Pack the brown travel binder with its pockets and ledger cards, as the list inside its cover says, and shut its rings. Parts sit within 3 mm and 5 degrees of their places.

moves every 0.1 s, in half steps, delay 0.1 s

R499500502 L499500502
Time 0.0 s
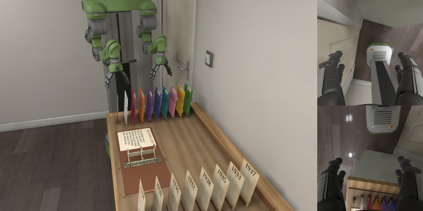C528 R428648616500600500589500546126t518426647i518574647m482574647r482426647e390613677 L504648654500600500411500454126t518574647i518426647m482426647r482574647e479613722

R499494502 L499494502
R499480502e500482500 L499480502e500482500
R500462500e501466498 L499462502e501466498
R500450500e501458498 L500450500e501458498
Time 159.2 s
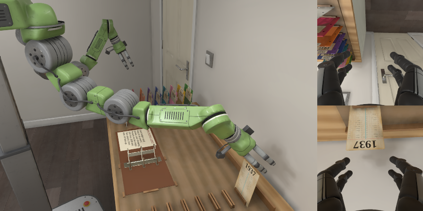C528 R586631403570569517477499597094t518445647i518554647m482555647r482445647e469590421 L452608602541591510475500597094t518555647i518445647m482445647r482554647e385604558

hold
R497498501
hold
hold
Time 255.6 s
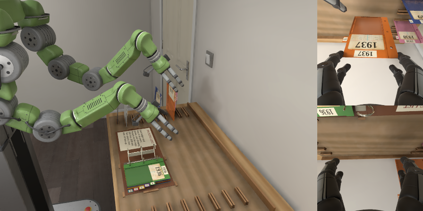C528 R510635464571568519475499597126t519421644i518579644m482579644r482421644e396615431 L520601504557580516475499597121t518569646i518432646m482442648r482559648e423598508

R491482566510500461500 L511492502
R491484566512500462500 L503496502
R491484566512500462500
R491484566512500462500
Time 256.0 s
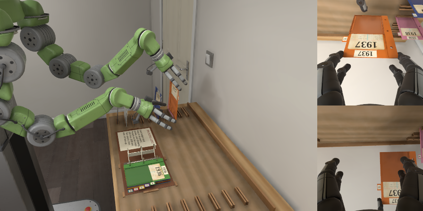C528 R509631478586546522475499597126t519421644i518579644m482579644r482421644e389620431 L523600504558580516475499597121t518569646i518432646m482442648r482559648e426595508

R493482568512498462500
R493482568510498461500
R492484565509500462500 L496498502
R491486559509500465500
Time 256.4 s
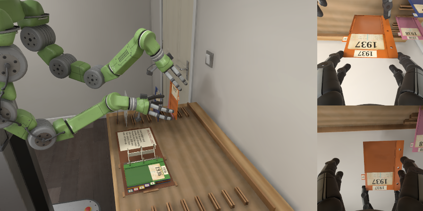C528 R509627492595519525475499597126t519421644i518579644m482579644r482421644e386625431 L523600505558580516475499597121t518569646i518432646m482442648r482559648e425595508

R493486549508500471500
R494490534506500480500
R496492519503500488500
hold
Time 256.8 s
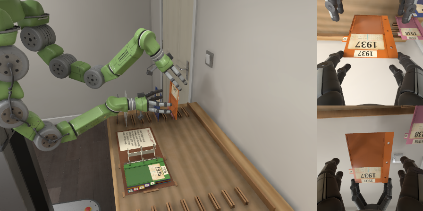C528 R508625501597501525475498597126t519421644i518579644m482579644r482421644e389629434 L523600505558580516475499597121t518569646i518432646m482442648r482559648e425595508

hold
hold
hold
R502498501t500505502i500499500m500497501r500502500
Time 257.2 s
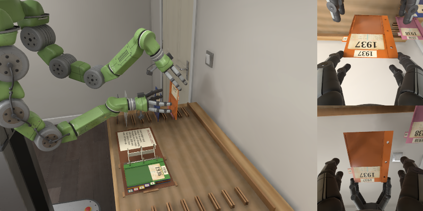C528 R508624501597500525475499597126t519421644i518579644m482579644r482421644e389630435 L523600505558580516475499597121t518569646i518432646m482442648r482559648e425595508

R509498504t500504502i500497502m500497502r500503502 L497498501502498501500
R520498506499500502500
R530500506499498504500r500501501 L498498499503500499500
R534498506m500499500
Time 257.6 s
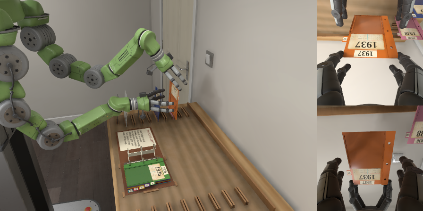C528 R511624502597500525475499597126t519424646i518576645m482577646r482424646e391629436 L523600505557580517474499597121t518569646i518432646m482442648r482559648e426595508

R532498507
R524498507499500502500
R514498505
R503498502
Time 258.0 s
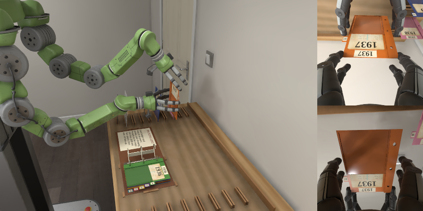C528 R518624504597502526474499597126t519425646i518576646m482576646r482424646e396628439 L523600505558580517474498597121t518569646i518432646m482442648r482559648e425595508

hold
hold
Rt500506501i500493501m500495501r500506501
Rt500511501i500488501m500489501r500511501
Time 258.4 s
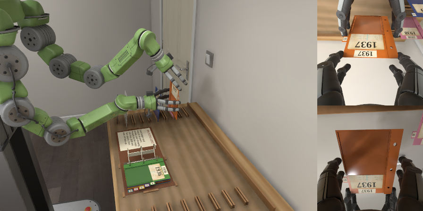C528 R518624504597502526474499597126t519425646i518575646m482576646r482424646e396627440 L523600505558580517474498597121t518569646i518432646m482442648r482559648e425595508

Rt500504501i500495502m500496502r500504502
Rt500505502i500492503m500493503r500508503
Rt500506502i500489504m500491504r500510504
Rm500490503 L497498501
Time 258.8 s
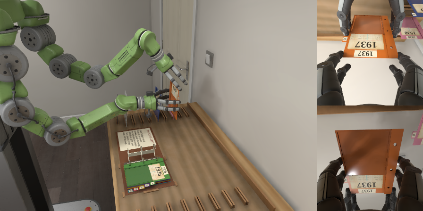C528 R518624504597502526474499597122t519431648i518569648m482569648r482431648e396627440 L523600505558580517474498597121t518569646i518432646m482442648r482559648e425595508

hold
Rm500492502
hold
Rr500509502
hold
Lt500497501i500504501
Lt500499500i500500501
Lt500501500i500499500m500499500r500501500
Lt500502500i500499500m500498500r500502500
Lt500503500i500499500m500497500r500503500
Lt500503500i500498500m500496500r500504500
Lt500506499i500493498m500487499r500512499
Lt500503500i500495499m500487499r500512499
Li500498500r500509498
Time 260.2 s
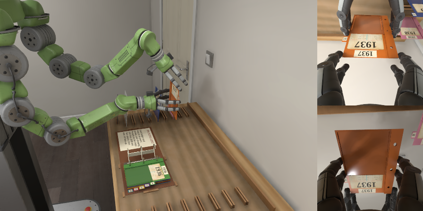C528 R518624504597502526474499597121t519431647i518569648m482569648r482431648e396627440 L523600505558580517474498597126t518575646i518427646m482435648r482565648e425595508

Lm500496499r500504499
hold
hold
R498502499 L497494501
R498508496 L496488502
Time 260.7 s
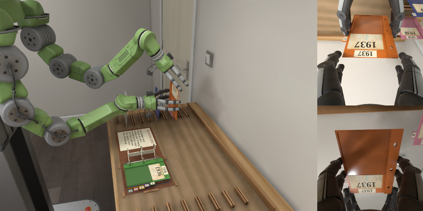C528 R518624504597502526474499597121t519431647i518569648m482569648r482431648e396627440 L523600505558580517474498597126t518576646i518424646m482425646r482575646e425595508

R495514487499500504500 L497484512
R490518472497500512500 L498486528499500502500
R489520456495500521500 L499498550
R489516442492502529500 L501516573497500501500
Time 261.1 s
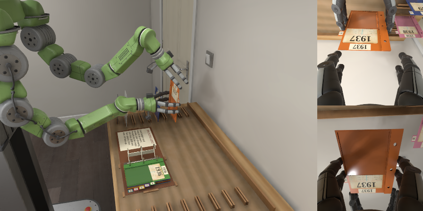C528 R517627501596507526474498597121t519431647i518569648m482569648r482431648e395627438 L523598507557580517474498597126t518576646i518424646m482425646r482575646e426594509

R487510433490500532500 L504532590498500503500
R489508432490500537500 L504540597498500503500
R490508430490500537500 L506544598498500503500
R489508432490500537500 L504546597
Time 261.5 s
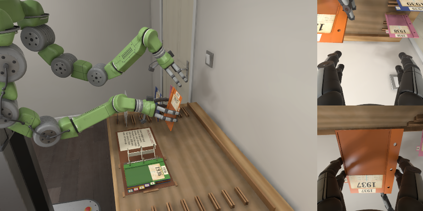C528 R515631487592530524475499597121t519431647i518569648m482569648r482431648e391622433 L524603525556582516475499597126t518576646i518424646m482425646r482575646e426597519

R490510430488500538500t500507502i500490502r500508502 L501544598499500502500
R490508430490500539500 L496546594499500502500
R488508429490500539500 L492548589499500502500
R487510431490500537500 L486550580
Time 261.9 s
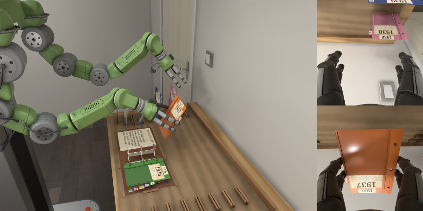C528 R513634473581555522475499597121t519432647i518568647m482569648r482431648e392617431 L525613545554583514475500597126t518576646i518424646m482425646r482575646e424600529

R482514430490500537500 L484542562
R476518433488502538500 L486528541
R467520434488502538500 L491512523
R459526436488500538500 L494504508
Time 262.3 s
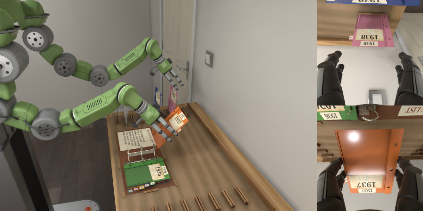C528 R509638458564575517475499597121t519432647i518568647m482569648r482431647e396612430 L523622558554583514475500597126t518576646i518424646m482425646r482575646e421604536

R455530435490500539500
R454530437490502539500
R455530438488502538500 L498498499
R455530438488502538500
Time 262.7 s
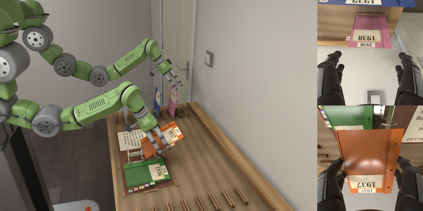C528 R499644445541591511474499597121t519432647i518568647m482569648r482431647e400608429 L522623560554583514475500597126t518576646i518424646m482425646r482575646e420604536

R457532442490500537500
R458536447489500534500
R463542458490500529500
R470546473493502524500
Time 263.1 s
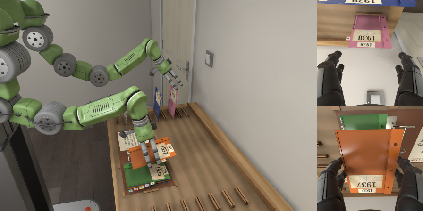C528 R490651433517599504474500597121t519432647i518568647m482569648r482431647e404604427 L523623560554583514475500597126t518576646i518424646m482425646r482575646e420604536

R477544487496502517500
R486532495496500509500
R493518500
hold
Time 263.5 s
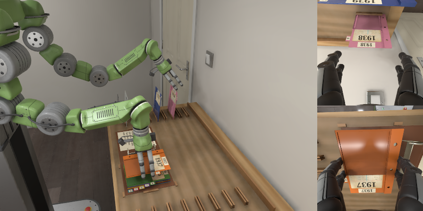C528 R485660429503600501475500597121t519432647i518568647m482569648r482431647e406605427 L523623560554583514475500597126t518576646i518424646m482425646r482575646e420604536

hold
hold
hold
R498502499 L503504499t500501499i500499499m500498499r500502499
R498504499 L509510501
